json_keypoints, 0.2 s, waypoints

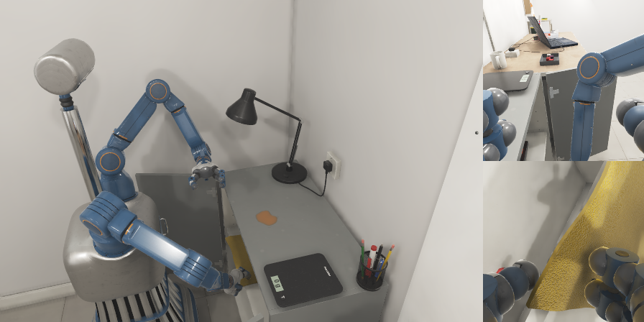R 485 -106 456, 59 41 -70, 57 40 72, 37, tips 0 -31 116, 15 29 118, -15 29 118. L 391 -25 968, -3 -100 -8, -100 3 0, 82, tips 0 53 116, 15 -51 117, -15 -51 117. Camera 274 -1136 1760, 19 82 -53, 97 -24 -4
{"right": {"points": [414.3, -155.0, 539.9, 468.9, -117.3, 436.0, 501.4, -94.8, 476.8], "thumb": [0.0, -30.7, 116.0], "index": [15.5, 28.7, 117.6], "middle": [-15.2, 28.7, 117.6]}, "left": {"points": [394.7, 94.1, 977.2, 339.9, -23.7, 967.7, 441.4, -27.2, 967.7], "thumb": [0.0, 53.0, 116.1], "index": [15.2, -51.1, 117.4], "middle": [-15.2, -51.1, 117.4]}}

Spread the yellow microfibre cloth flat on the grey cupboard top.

{"right": {"points": [413.8, -155.8, 541.5, 471.3, -116.2, 441.1, 498.3, -97.5, 475.0], "thumb": [0.0, -25.7, 116.0], "index": [15.5, 22.7, 117.7], "middle": [-15.2, 22.7, 117.6]}, "left": {"points": [394.6, 94.1, 977.3, 339.8, -23.7, 967.7, 441.3, -27.2, 967.7], "thumb": [0.0, 53.3, 116.1]}}
